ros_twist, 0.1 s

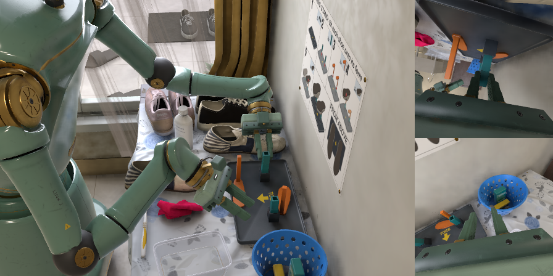R 613 -155 157, 80 -16 -57, -20 -98 0, 32. L 664 111 92, 14 -89 -43, 99 15 0, 17. Base. Camera 587 -969 1028, -6 77 -63, 100 8 0

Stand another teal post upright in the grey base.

right_twist: {linear: {x: 0.000, y: 0.000, z: 0.000}, angular: {x: 0.00, y: 0.00, z: 0.00}}
right_gripper: {position: 0.032}
left_twist: {linear: {x: -0.010, y: -0.001, z: -0.050}, angular: {x: 0.00, y: 0.00, z: 0.00}}
left_gripper: {position: 0.000}
cmd_vel: {linear: {x: 0.000, y: 0.000}, angular: {z: 0.00}}
